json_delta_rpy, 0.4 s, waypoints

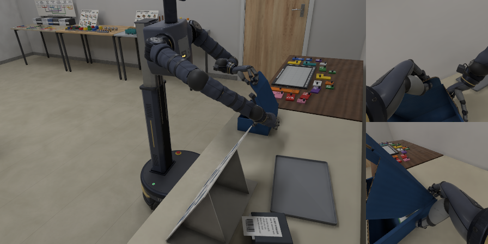R 598 -85 802, -34 52 -78, 84 54 0, 86, tips 15 -4 124, 21 97 125, 4 97 125, -13 98 121, -28 98 105. L 521 -44 1003, 64 -33 -69, -73 2 -69, 0, tips 15 -39 124, 20 -51 126, 4 -52 125, -12 -52 122, -28 -52 110. Base. Camera 803 -1411 1543, -40 78 -48, 90 43 -6

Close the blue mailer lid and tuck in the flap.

{"right": {"position": {"x": 0.1, "y": 0.1, "z": 0.0}, "thumb": {"thumb_x": 0.1, "thumb_y": 1.0, "thumb_z": 0.0}, "index": {"index_x": 0.4, "index_y": -0.3, "index_z": 0.3}, "middle": {"middle_x": 0.0, "middle_y": 0.1, "middle_z": 0.0}, "ring": {"ring_x": 0.1, "ring_y": -0.6, "ring_z": -0.2}, "little": {"little_x": 0.1, "little_y": 0.2, "little_z": 0.5}}, "left": {"position": {"x": -12.1, "y": 0.6, "z": -12.8}, "rotation": {"roll": -0.6, "pitch": -16.8, "yaw": 0.0}, "thumb": {"thumb_x": 3.0, "thumb_y": -23.7, "thumb_z": -9.9}, "index": {"index_x": -0.8, "index_y": 11.9, "index_z": -4.9}, "middle": {"middle_x": 0.2, "middle_y": 3.3, "middle_z": -1.4}, "ring": {"ring_x": -0.2, "ring_y": 2.1, "ring_z": -1.1}, "little": {"little_x": 0.2, "little_y": 2.0, "little_z": -1.0}}}
